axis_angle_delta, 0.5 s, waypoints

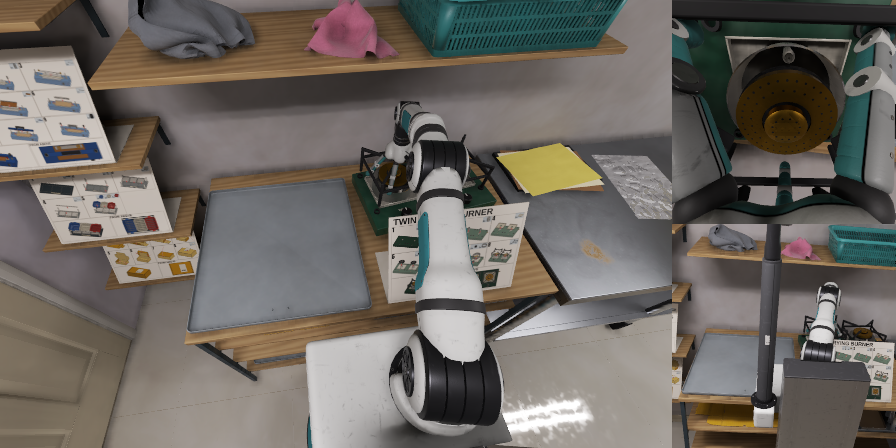R 778 -155 136, 1 0 -100, 69 72 0, 158, tips 0 -110 129, 107 -36 134, 60 80 143, -55 79 145, -97 -32 142. Base. Camera 20 175 896, 58 -8 -81, -14 -99 0

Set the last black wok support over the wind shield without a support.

position: 0.0 0.0 -1.4; rotation: -0.48 -0.70 -0.53 0.2; thumb: 0.0 -3.1 -3.3; index: 1.4 -0.9 -2.2; middle: 1.7 2.3 -3.1; ring: -1.6 2.9 -3.3; little: -2.4 -1.4 -3.0
base: 0.0 0.0 0.0
